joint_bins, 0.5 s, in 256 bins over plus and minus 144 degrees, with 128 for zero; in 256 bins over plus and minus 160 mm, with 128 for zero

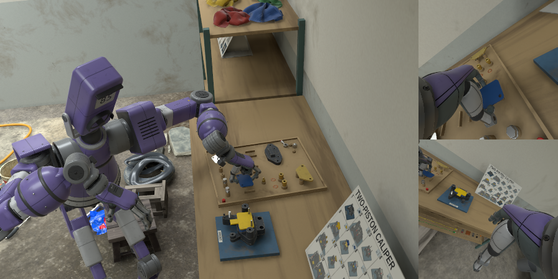R joints 130 42 -65 111 -88 81 -156, 481 -54 1089, 0 1 -100, 67 74 0, 96, tips 15 -12 123, 21 106 124, 4 106 125, -13 107 122. L joints -33 71 60 136 43 -95 96, 331 470 865, 0 -1 -100, -36 -93 1, 30, tips 15 -16 110, 16 -78 110, 6 -44 63, -10 -42 56. Torso joints 345. Base. Camera 1479 -371 2014, -71 43 -55, 56 83 -7

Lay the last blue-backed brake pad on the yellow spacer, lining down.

128 128 128 128 128 128 128 255 128 128 128 128 128 128 128 128 128 128 128 128 130 127 133 129 132 130 115 41 128 128 128 128 128 128 128 128 128 128 128 128 128 128 128 128
